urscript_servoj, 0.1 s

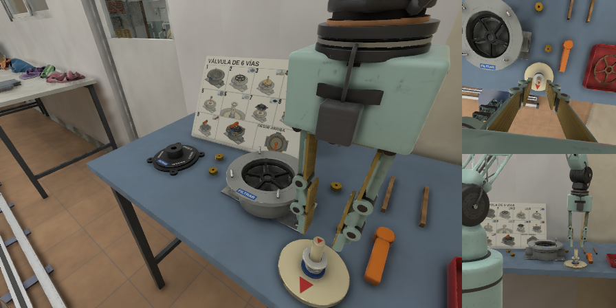R joints 42 36 117 0 27 -42, 528 -447 128, 0 0 -100, 0 -100 0, 40. Torso joints 157. Base. Camera 276 -490 406, 64 55 -54, 62 -78 -6
servoj([0.7318, 0.6231, 2.0503, 0.0018, 0.4666, -0.7347])
rq_move(197)
set_torso([0.157])
set_base([0.000, 0.000, 0.0000])

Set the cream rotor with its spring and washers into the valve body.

servoj([0.7306, 0.6266, 2.0511, -0.0032, 0.4622, -0.7285])
set_base([0.000, 0.000, -0.0002])
